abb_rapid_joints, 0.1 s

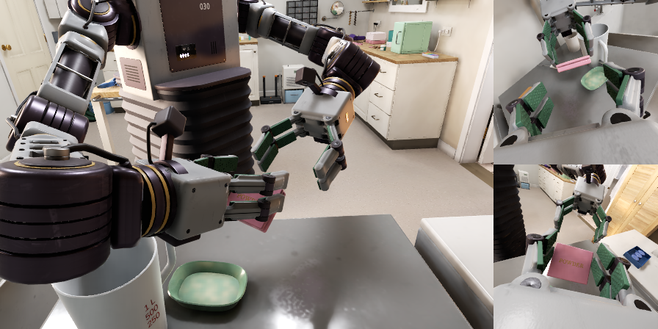R joints 49 39 -17 55 -69 108 -84, 644 -344 190, -9 94 -34, 100 10 0, 71. L joints 72 8 -76 69 -73 40 -44, 639 -255 176, 8 -88 -47, -100 -9 -1, 96. Torso joints 355. Camera 897 -593 393, -64 62 -44, 71 70 -5
T_ROB_R: MoveAbsJ [48.8,38.6,-16.7,55.3,-68.7,108.2,-84.1], vmax, fine, tool0;
T_ROB_R: g_MoveTo 70.7;
T_ROB_L: MoveAbsJ [71.9,7.9,-76.3,68.7,-73.2,40.4,-44.4], vmax, fine, tool0;
T_ROB_L: g_MoveTo 96.0;
Set_torso [354.8];

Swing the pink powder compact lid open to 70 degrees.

T_ROB_R: MoveAbsJ [48.8,38.6,-16.7,55.5,-68.7,108.1,-84.0], vmax, fine, tool0;
T_ROB_R: g_MoveTo 61.2;
T_ROB_L: MoveAbsJ [71.9,8.0,-76.4,69.0,-73.3,40.2,-44.3], vmax, fine, tool0;
